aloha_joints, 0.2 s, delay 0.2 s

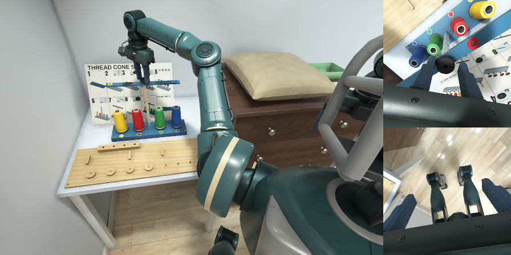R joints 123 19 -87 100 -57 97 -97, 352 -21 1064, 0 0 -100, 0 -100 0, 110. L joints 123 27 84 54 60 99 86, 312 682 1051, -1 0 -100, 15 99 0, 38. Torso joints 283. Base. Camera -216 168 1417, 66 35 -66, 50 -87 4
[2.146, 0.476, 1.470, 0.950, 1.048, 1.721, 1.498, 0.35, 2.146, 0.338, -1.524, 1.740, -0.992, 1.700, -1.687, 1.00, 0.283, 0.000, 0.000, 0.000]

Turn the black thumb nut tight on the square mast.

[2.095, 0.482, 1.401, 0.954, 1.137, 1.764, 2.135, 0.20, 2.145, 0.339, -1.524, 1.740, -0.992, 1.700, -1.687, 1.00, 0.283, 0.000, 0.000, 0.000]
